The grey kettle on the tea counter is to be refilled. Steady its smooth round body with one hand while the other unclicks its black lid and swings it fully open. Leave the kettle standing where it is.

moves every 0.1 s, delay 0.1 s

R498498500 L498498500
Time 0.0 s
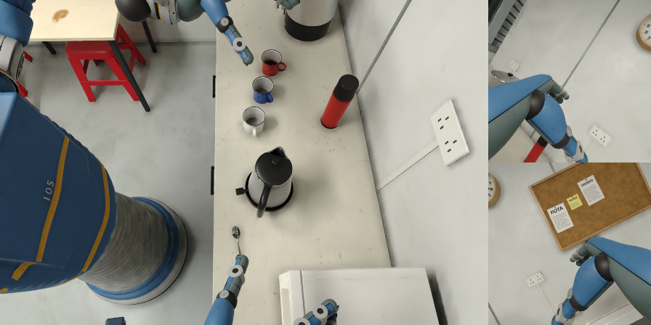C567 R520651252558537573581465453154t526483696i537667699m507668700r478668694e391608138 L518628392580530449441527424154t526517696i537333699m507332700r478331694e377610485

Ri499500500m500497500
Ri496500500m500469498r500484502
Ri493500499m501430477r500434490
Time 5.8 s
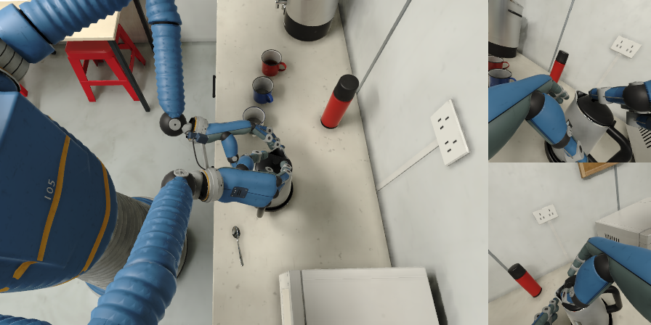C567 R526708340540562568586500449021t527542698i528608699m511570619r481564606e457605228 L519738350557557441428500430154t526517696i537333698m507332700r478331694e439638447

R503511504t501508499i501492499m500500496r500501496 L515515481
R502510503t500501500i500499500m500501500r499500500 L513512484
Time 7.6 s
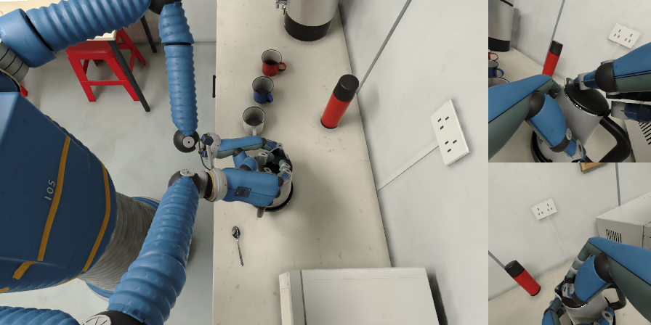C567 R528714342540562568586500449004t529553697i529597699m511570603r482567592e458609231 L526746342557558441428500431133t527504698i537347700m507344699r478348693e445643438

Lr500504501
hold
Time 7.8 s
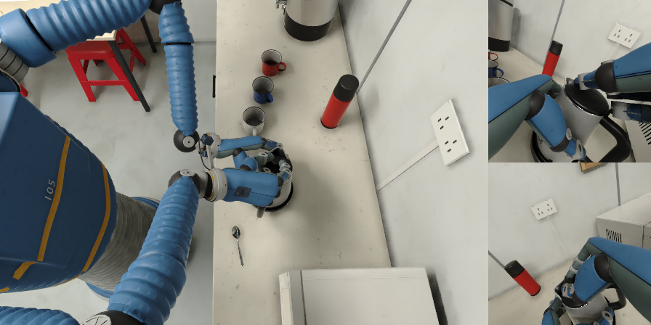C567 R528714342540562568586500449005t529553697i530597699m511571602r482568590e458609231 L526746342557558441428500431133t527504698i537347700m507344699r478348693e445643438

R498497498502500500500
R498494497503500500500
R498490494505500500500 Lt499484502r500502500
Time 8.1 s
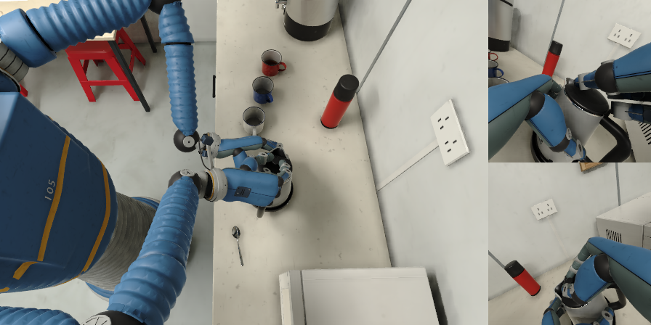C567 R528714342540561568586501449005t529553697i530597699m511572601r482569590e458610230 L526746342557558441428500431133t527505698i537348700m507344699r478348694e445642438

R497486492507500500500t499510498i501492498
R496482488510499500500t499511497i501491497
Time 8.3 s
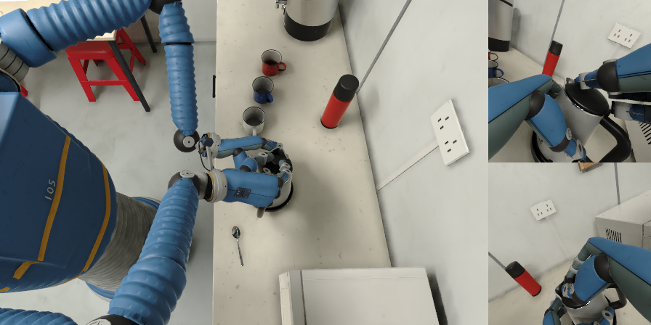C567 R528713342540559570586502449005t529553697i530597699m511572601r482569590e458610227 L526746342556558441428500431133t527505698i537348700m507344699r478348694e445642438

R495480485513499500500i501490497
R494480481514498500500t499512497i501489497
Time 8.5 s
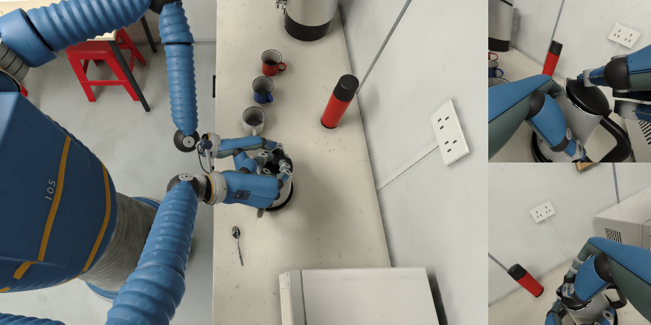C567 R527710341540555573586505449005t529553697i529597699m511572601r482569590e458611222 L526746342556558441428500431133t527505698i537348700m507344699r478348694e445642438

R493481478515497500500
R493484475515496500500
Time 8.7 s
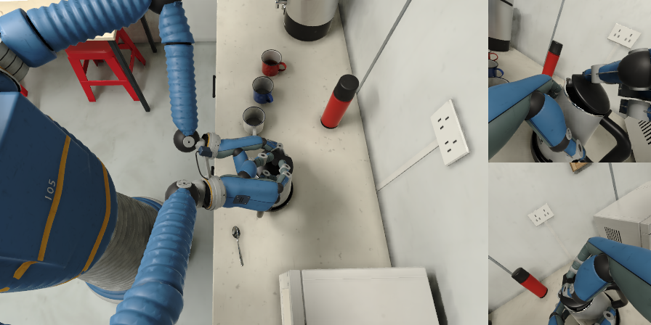C567 R527707338539550577586509450005t529554697i529597699m511572601r482569590e457612214 L526746342556558441428500431133t527505698i537348700m507344699r478348694e445642438

R492486473515496499500
R491490472515495499500
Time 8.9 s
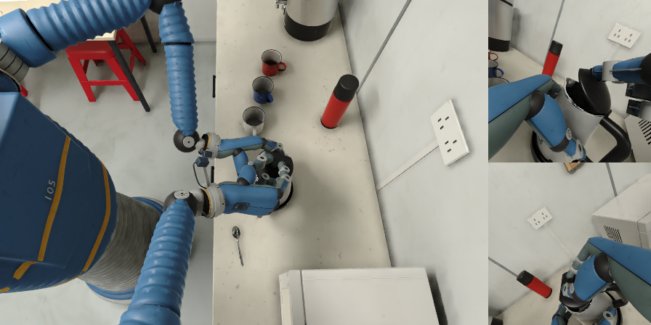C567 R526704335538543582587513453004t529554697i529597699m511572601r482569590e456615206 L526746342556558441428500431133t527505698i537348700m507344699r478348694e445642438

R491493471514495498500
R491497472514495498500
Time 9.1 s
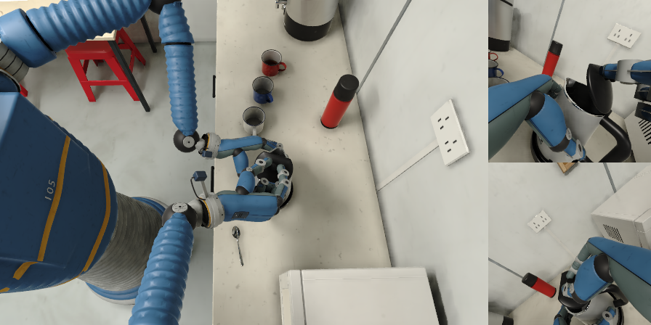C567 R525702332537538585588516455004t529554697i529596699m511572601r482569590e455618201 L526746342556558441428500431133t527505698i537348700m507344699r478348694e445642438

R491499473513495498500
R492502475512496498500
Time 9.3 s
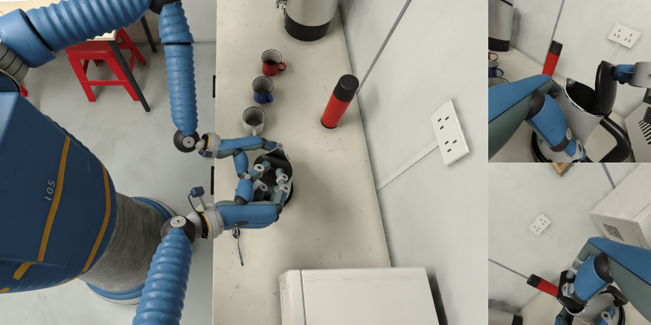C567 R523700327534529589590518460004t529554697i529596699m511572601r482569590e451625189 L526746342557558441428500431133t527505698i537348700m507344699r478348694e445642438

R492504477510496498500e485538464
R494505482508497498500e487533470
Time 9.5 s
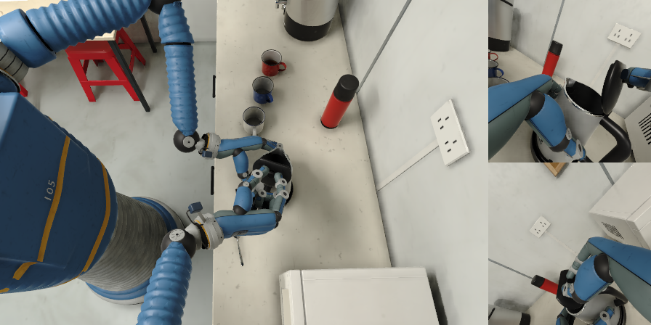C567 R522700323532523592591520463004t529554697i529596699m511572601r482569590e449631183 L526746342557558441428500431133t527505698i537348700m507344699r478348694e445642438

R495505486506497499500
R496504491
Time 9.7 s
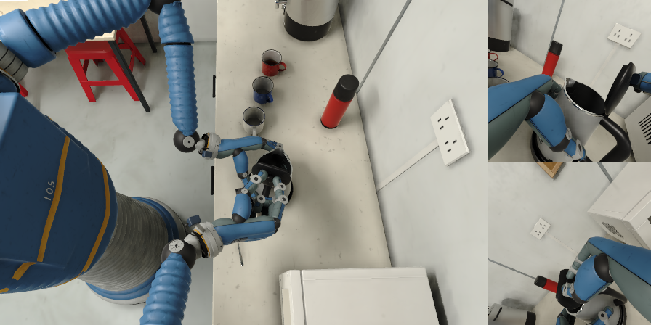C567 R521700321531518593592520466004t529554697i529596699m511572601r482569590e447635178 L526746341556558441428500431133t527505698i537348700m507344699r478348694e445642438

hold
hold
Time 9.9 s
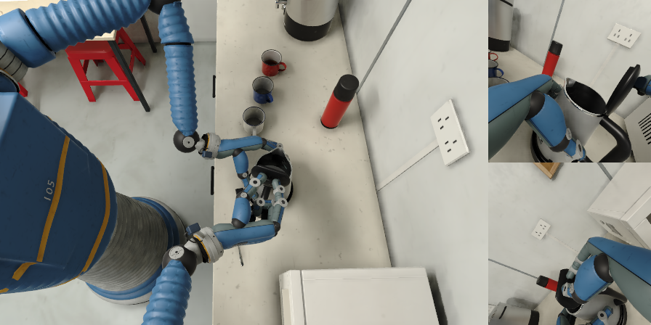C567 R521701320530516594592521467004t529554697i529596699m511572601r482569590e446637177 L526746341557558441428501431133t527505698i537348700m507345699r478348694e445642438

hold
hold
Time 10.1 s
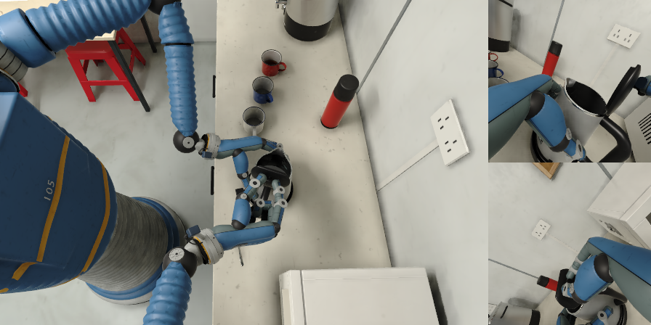C567 R521701319530516594592521468004t529554697i529596699m511572601r482569590e446637177 L526746341557558441428501431133t527505698i537348700m507345699r478348693e445642437

hold
hold
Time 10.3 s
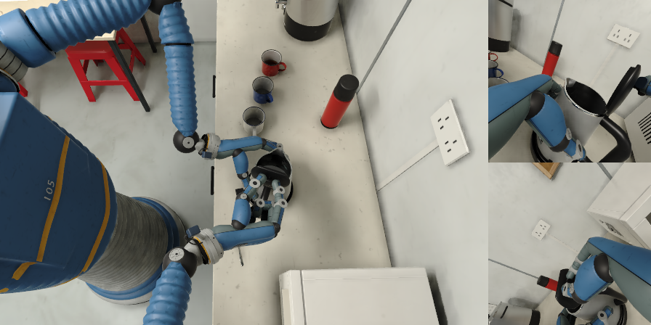C567 R521701319530516594592521467004t529554697i529596699m511572601r482569590e446637177 L526746341557558441428501431133t527505698i537348700m507345699r478348693e445642437

hold
hold
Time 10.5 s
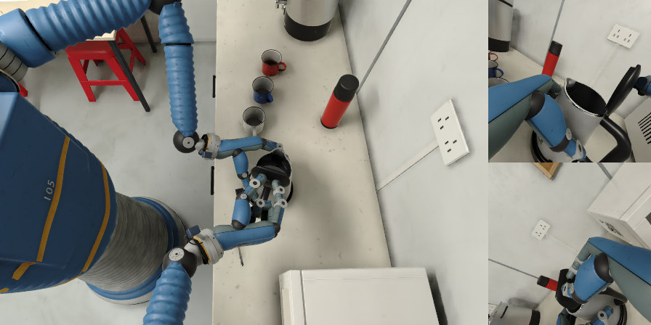C567 R521701319530516594592521467004t529554697i529596699m511572601r482569590e446637177 L526746341557558441428501431133t527505698i537348700m507345699r478348693e445642437

hold
hold
Lt499485502i499506501
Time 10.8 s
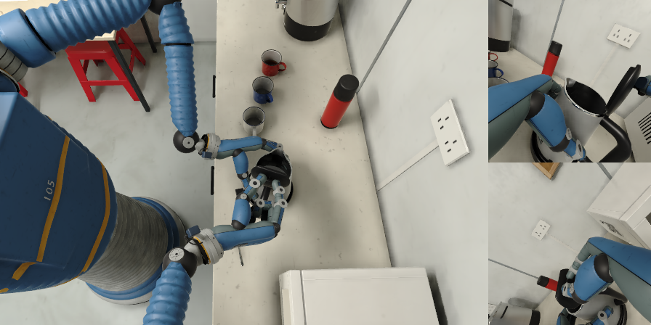C567 R521701319530516594592521467004t529554697i529596699m511572601r482569590e446637177 L526746341557558441428501431133t527505698i537348700m507345699r478348693e445642437

Rt500505499i501496499 Lt500493501i500503500m500502500r500501500
Rt500499500i500501500 Lt500501500i500499500m500499500r500499500
Rt500498500i500502500 Lt500502500i500498500m500498500r500498500
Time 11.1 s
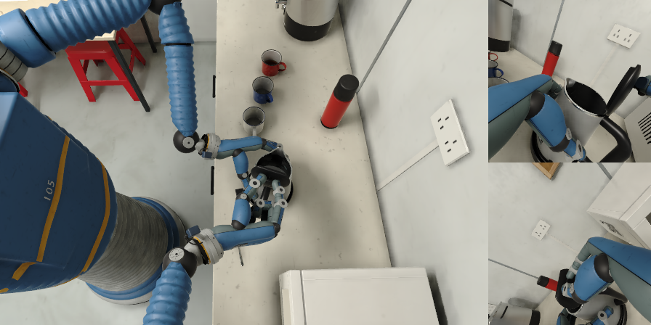C567 R521701319530516594592521467006t530553698i530596699m511572601r482569590e446637177 L526746341557558441428501431134t527506698i537348700m507344699r478348693e445642437

Rt499497500i499503500 Lt500502500i500497500m500497500r500496500
Lt500503500i500496500m500496500r500495500
